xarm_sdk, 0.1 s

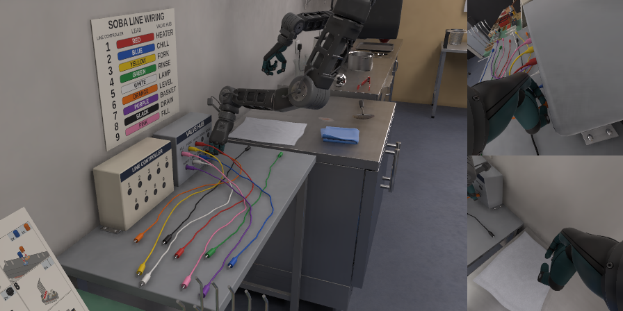R 332 -257 263, -21 1 -98, 98 0 -21, 4, tips 17 33 106, 18 61 108, 6 43 74, -10 40 66. L 495 143 43, 16 -18 -97, -4 -98 17, 0, tips 15 -38 105, 19 -55 109, 7 -45 63, -11 -43 56. Base. Camera 83 1600 672, 21 -90 -39, -97 -23 0
right.set_servo_cartesian([332.0, -257.0, 263.3, -167.8, -0.5, 90.0])
right.set_gripper_position(40)
right.move_thumb(17.3, 32.9, 106.2)
right.move_index(17.9, 61.4, 107.5)
right.move_middle(6.2, 43.3, 74.1)
right.move_ring(-10.2, 40.4, 66.2)
left.set_servo_cartesian([495.4, 143.1, 42.9, 169.8, -9.4, -0.8])
left.set_gripper_position(0)
left.move_thumb(15.1, -38.5, 105.2)
left.move_index(18.8, -55.0, 108.9)
left.move_middle(6.8, -45.3, 62.9)
left.move_ring(-10.8, -43.2, 56.0)
base.move(0.0, 0.0, 0.0)

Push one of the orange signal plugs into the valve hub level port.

right.set_servo_cartesian([334.9, -258.0, 264.5, -167.9, -0.4, 90.0])
right.set_gripper_position(42)
right.move_thumb(17.4, 32.4, 106.7)
right.move_index(17.4, 61.0, 108.0)
right.move_middle(6.1, 43.8, 74.2)
right.move_ring(-9.8, 40.4, 66.3)
left.set_servo_cartesian([507.7, 138.5, 46.2, 169.6, -10.1, -1.0])
left.move_thumb(19.0, -48.8, 99.7)
left.move_index(21.5, -42.4, 100.3)
left.move_middle(6.8, -45.3, 63.1)
left.move_ring(-10.8, -43.3, 56.0)
